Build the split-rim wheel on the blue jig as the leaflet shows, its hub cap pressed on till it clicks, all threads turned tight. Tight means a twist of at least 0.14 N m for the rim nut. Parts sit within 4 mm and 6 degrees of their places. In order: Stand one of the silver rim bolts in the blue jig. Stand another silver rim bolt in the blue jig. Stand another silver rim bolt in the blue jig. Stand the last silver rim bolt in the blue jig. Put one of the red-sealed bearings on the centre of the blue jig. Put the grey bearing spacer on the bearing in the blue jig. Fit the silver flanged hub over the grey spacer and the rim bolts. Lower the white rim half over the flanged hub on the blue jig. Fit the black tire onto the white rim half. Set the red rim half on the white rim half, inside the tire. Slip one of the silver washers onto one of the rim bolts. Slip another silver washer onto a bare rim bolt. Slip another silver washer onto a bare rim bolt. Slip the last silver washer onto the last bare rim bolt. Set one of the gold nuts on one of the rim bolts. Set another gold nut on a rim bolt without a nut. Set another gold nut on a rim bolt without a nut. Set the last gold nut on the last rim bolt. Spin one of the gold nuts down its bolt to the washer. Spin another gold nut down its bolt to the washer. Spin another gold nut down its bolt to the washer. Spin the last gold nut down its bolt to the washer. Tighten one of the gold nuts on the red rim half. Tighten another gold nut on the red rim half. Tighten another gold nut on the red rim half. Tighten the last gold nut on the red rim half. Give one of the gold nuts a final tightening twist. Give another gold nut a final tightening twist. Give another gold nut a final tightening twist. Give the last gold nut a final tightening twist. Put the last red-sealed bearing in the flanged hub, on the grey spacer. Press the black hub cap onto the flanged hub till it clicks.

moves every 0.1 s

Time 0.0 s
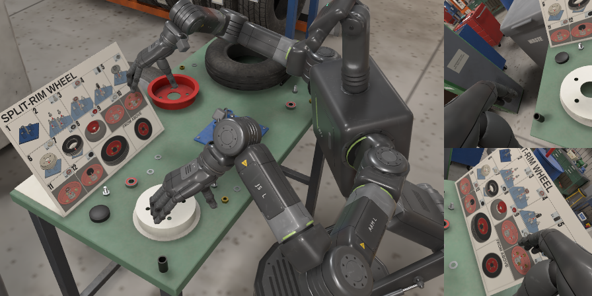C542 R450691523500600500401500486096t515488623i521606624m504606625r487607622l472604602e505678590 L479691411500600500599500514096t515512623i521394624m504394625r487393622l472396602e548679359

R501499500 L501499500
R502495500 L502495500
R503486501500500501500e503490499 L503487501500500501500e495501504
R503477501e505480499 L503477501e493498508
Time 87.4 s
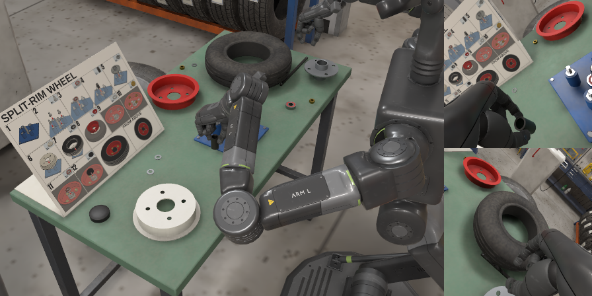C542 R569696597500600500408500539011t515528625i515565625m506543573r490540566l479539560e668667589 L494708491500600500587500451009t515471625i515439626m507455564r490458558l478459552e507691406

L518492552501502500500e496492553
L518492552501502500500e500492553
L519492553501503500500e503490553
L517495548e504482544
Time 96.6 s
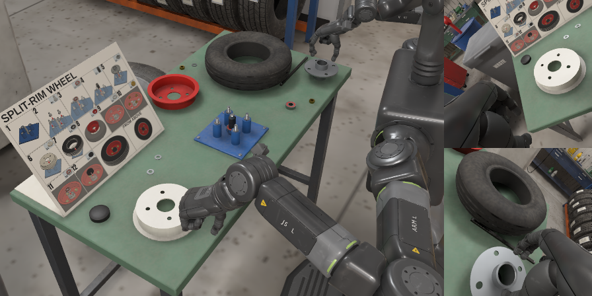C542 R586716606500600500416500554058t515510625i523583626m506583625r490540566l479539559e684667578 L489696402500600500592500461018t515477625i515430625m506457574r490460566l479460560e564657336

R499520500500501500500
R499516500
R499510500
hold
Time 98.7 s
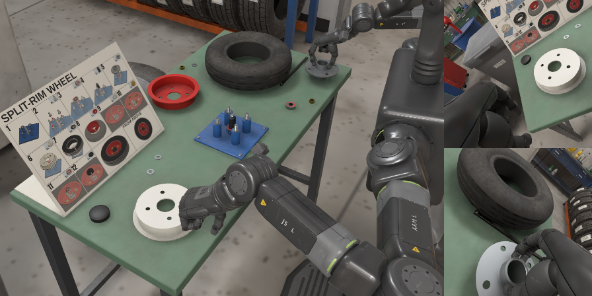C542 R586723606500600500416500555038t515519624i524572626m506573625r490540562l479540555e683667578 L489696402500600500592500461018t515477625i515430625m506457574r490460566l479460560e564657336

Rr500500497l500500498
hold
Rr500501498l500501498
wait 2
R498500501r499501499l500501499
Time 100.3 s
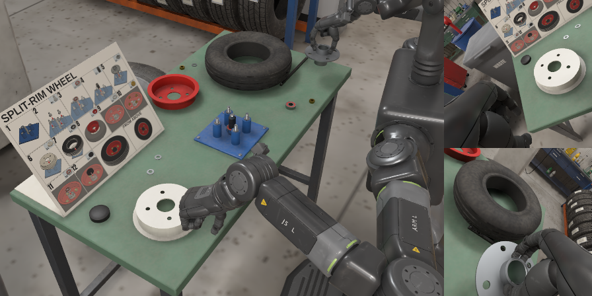C542 R583705605500600500416499554038t515519624i524572625m506572625r490543556l478541551e681668580 L489695402500600500592500461018t515477625i515430625m506457574r490460566l479460560e564657336

R457477482t502523495m500489497
R449489477
R448495475
R450498472
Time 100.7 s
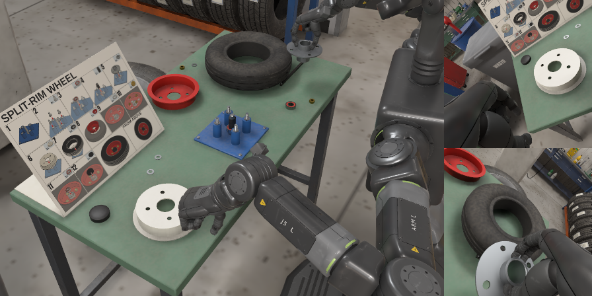C542 R565699597500600500416500555038t515519625i524572626m507572625r490543556l478541551e662666592 L488696402500600500592500461018t515477625i515430625m506457574r490460566l479460560e564657336

R451498469500499500500
R453498465
R456498462e443496512
R461498459e442494506
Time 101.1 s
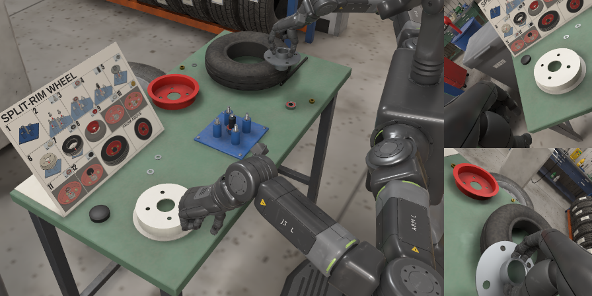C542 R545699583500600500416500554038t515519625i524572626m507572625r490543556l478541551e638665599 L489696402500600500592500461018t515477625i515430625m506457574r490460566l479460560e564657336

R464498456e442494502
R467498453
R470498451
R473498451
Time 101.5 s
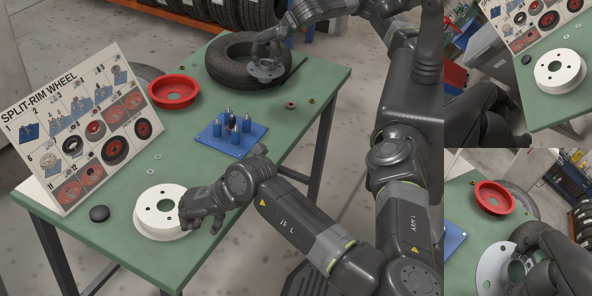C542 R531698563500600500416500554038t515519625i524572626m507572625r490543556l478541551e614663599 L488696402500600500592500461018t515477625i515430625m506457574r490460566l479460560e564657336

R472498450
R471498451
R469498453e445492475
R468498454
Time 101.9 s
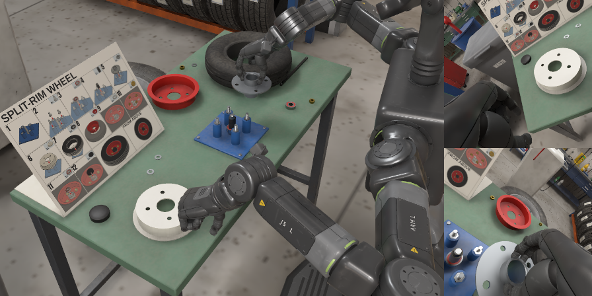C542 R520698545500600500416500554038t515519625i524572626m507572625r490543556l478541551e589660590 L488696402500600500592500461018t515477625i515430625m506457574r490460566l479460560e564657336

R468499455
R473503463
R480508472
R490507485
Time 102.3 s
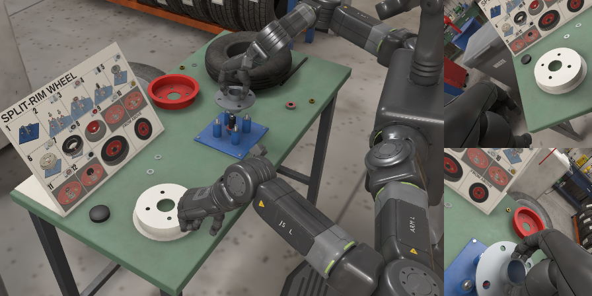C542 R507700526501600501416500554038t515519625i524572626m507572625r490543556l478541551e572660578 L488696402500600500592500461018t515477625i515430625m506457574r490460566l479460560e564657336

hold
hold
hold
hold
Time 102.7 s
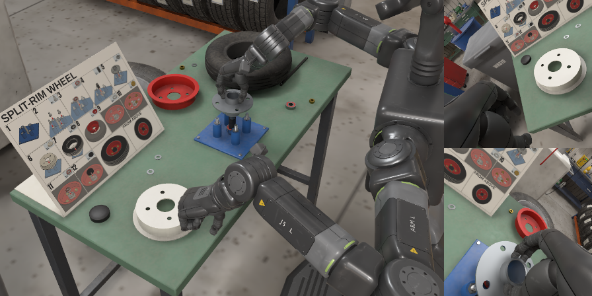C542 R506701525500600500416500554038t515519625i524572626m507572625r490543556l478541551e571660577 L488696402500600500592500461018t515477625i515430625m506457574r490460566l479460560e564657336

hold
hold
R502498501
hold
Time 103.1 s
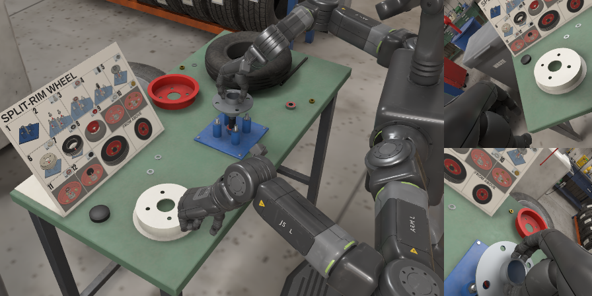C542 R506701525500600500416500554038t515519625i524572626m507572625r490543556l478541551e571660577 L488696402500600500592500461018t515477625i515430625m506457574r490460566l479460560e564657336

Rt503522494i498488497
hold
hold
R500505501500502500500
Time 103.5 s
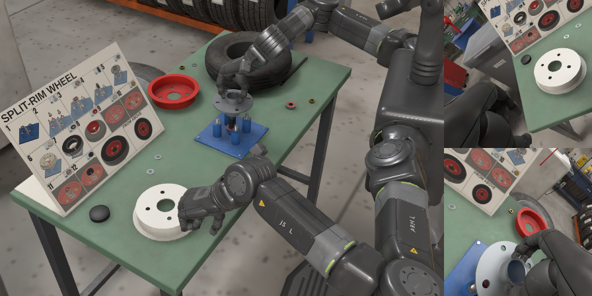C542 R506700525500600500416500554038t517519624i523572626m507572625r490543556l478541551e572660578 L488696402500600500592500461018t515477625i515430625m506457574r490460566l479460560e564657336

R500512502501503499500
R500517502
R500518501
R501519501
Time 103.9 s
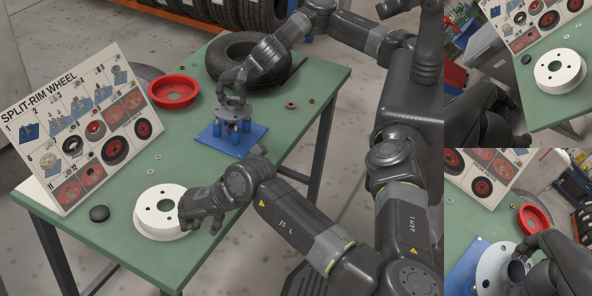C542 R506708526501600501417500556037t517519624i523572626m507572625r490543556l478541551e571663577 L488696402500600500592500461018t515477625i515430625m506457574r490460566l479460560e564657336

R501518501
R501511501
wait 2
Rt501522495
hold
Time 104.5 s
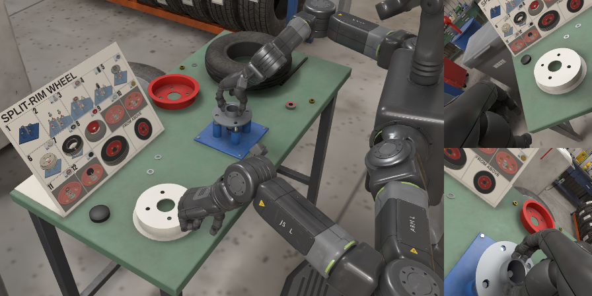C542 R506712526501600501417500556038t517519624i523572626m507572625r490543556l478541551e571666577 L488696402500600500592500461018t515477625i515430625m506457574r490460566l479460560e564657336

R501499500500500501500
R501501501501499501500
R502503501501498501500
R501504501
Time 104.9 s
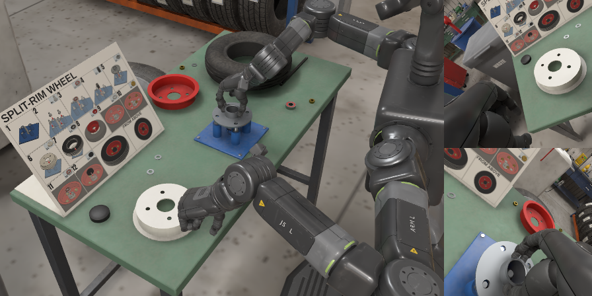C542 R506713526500600502417499555038t516519624i523572626m507572625r490543556l478541551e571666577 L488696402500600500592500461018t515477625i515430625m506457574r490460566l479460560e564657336

R501504501
R501503501
R501503501
R501504500
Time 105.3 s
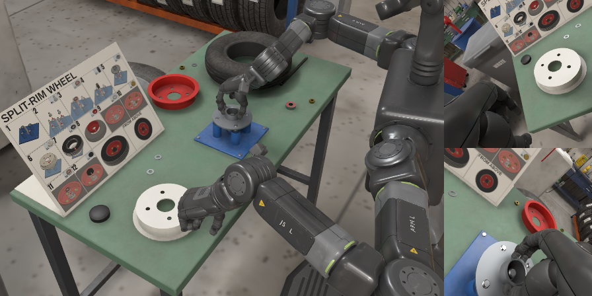C542 R506715526500600502416498554038t516519624i523571626m507572625r490543556l478541551e571667578 L488696402500600500592500461018t515477625i515430625m506457574r490460566l479460560e564657336

R501504501t500522495
R501504501
R501504501
R501503500
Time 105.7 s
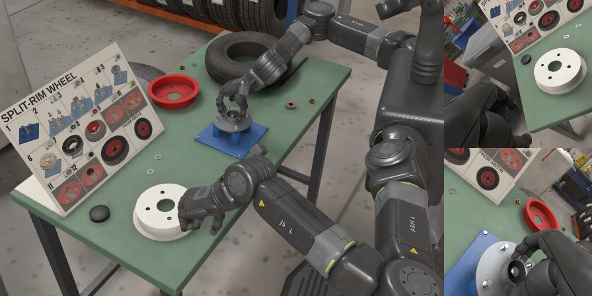C542 R506718526500600502416499555038t515519624i523571626m507572625r490543556l478541551e571668578 L488696402500600500592500461018t515477625i515430625m506457574r490460566l479460560e564657336

R501502500
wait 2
R501500501t501517496i499492498m500492497
Rt500506499i500497499m500497499
Rt500499500i500501500m500501500
Rt500499500i500501500m500501500
Rt500498500i500502500m500502500
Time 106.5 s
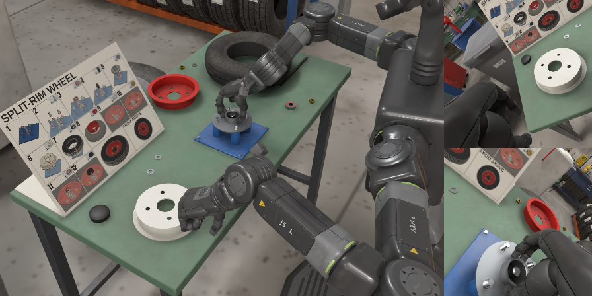C542 R506719526500600502416499555042t515517624i524574625m507574625r490543556l478541551e571669578 L488696402500600500592500461018t515477625i515430625m506457574r490460566l479460560e564657336

Rt500498500i500502500m500502500
Rt500495500i500506500m500506500r500499501l500499501
Rt500494500i500508500m500508500r500499502l500499504
Rt500496500r500498506l500499503
Rr500499504l501499506
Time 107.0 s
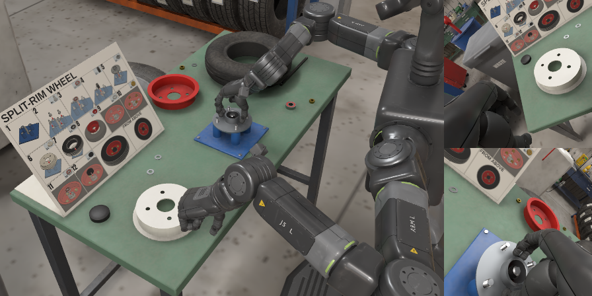C542 R506719526500600502416499555054t515512624i524580625m507581625r490542558l478540554e571669578 L488696402500600500592500461018t515477625i515430625m506457574r490460566l479460560e564657336

Rr500497504
Rr500498503l501499504
Rr500499503
hold
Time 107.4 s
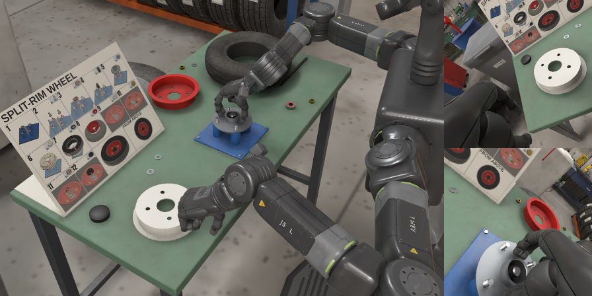C542 R506719526500600502416499555057t515511624i524582625m507583625r490539564l479539559e571669578 L488696402500600500592500461018t515477625i515430625m506457574r490460566l479460560e564657336

hold
R501485500r500501501
R501473500r500501501
R501476500r500501501
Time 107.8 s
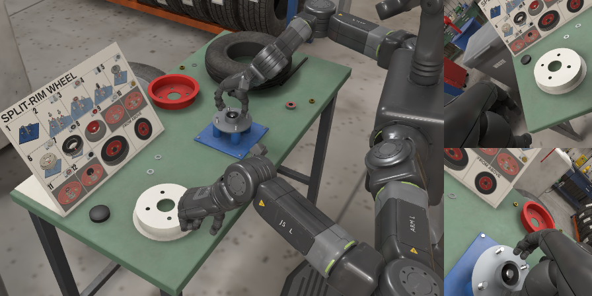C542 R506712526499600502416498555057t515511624i524582625m507583625r490540565l479539559e571666578 L488696402500600500592500461018t515477625i515430625m506457574r490460566l479460560e564657336

R501491501
hold
hold
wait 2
Rt500498501i499504501m499495498
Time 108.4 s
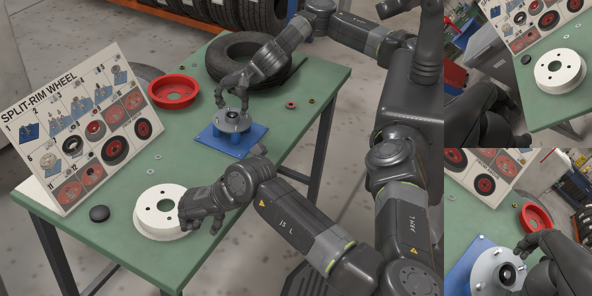C542 R506711526500600502416498555057t515511624i524582625m507583625r490540566l479539559e571665578 L488696402500600500592500461018t515477625i515430625m506457574r490460566l479460560e564657336

Rt500491501i497512501m498482489
Rt500483500i494518500m499468472
Rt500481498i494517497m500469461
Rt500487498i495510497m503482464
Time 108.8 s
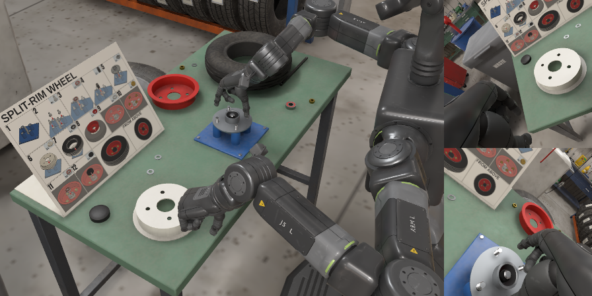C542 R506711526500600502416499555066t515494625i518601625m505550596r490540566l479539559e571665577 L488696402500600500592500461018t515477625i515430625m506457574r490460566l479460560e564657336

Rm501494482
Rm500498493
Rt500499500m500500496
R500498500 Lt500501499i500498500
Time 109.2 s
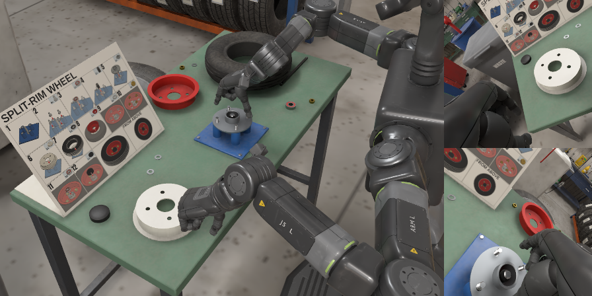C542 R506711526500600502416499555070t515488623i516602625m506543576r490540566l479539559e571665578 L488696402500600500592500461018t515477625i515430625m506457574r490460566l479460560e564657336

R498495495499499500500m500500498 L498496503501500499500
R494492489498499501500t500501500i499502499 L494494506502500499500t500502500i500497500
R489495481497498502500 L490500509503499499500t500503500i500497500
R485501475495497502500t500501500 L487508511504499499500t500503500i500497500
